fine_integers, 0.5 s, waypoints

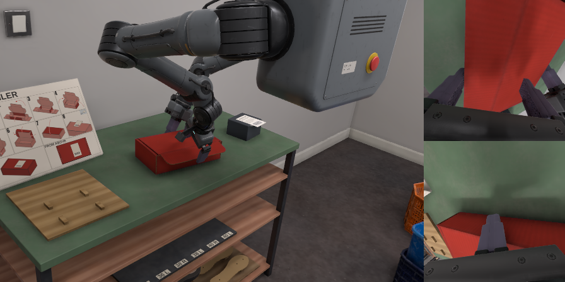R 611 -23 55, 2 47 -88, -6 -88 -47, 0. L 427 4 87, 48 -21 -85, 86 -7 51, 94. Base. Camera -528 834 707, 66 -63 -42, -66 -75 9
61102,-2277,5461,-26555,873,-48,0,42729,399,8695,19660,17281,3145,9400,0,0,0

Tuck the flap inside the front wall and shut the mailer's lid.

60303,-1956,5223,-26495,754,267,202,48952,88,11573,19020,16859,3997,8179,8,-7,0
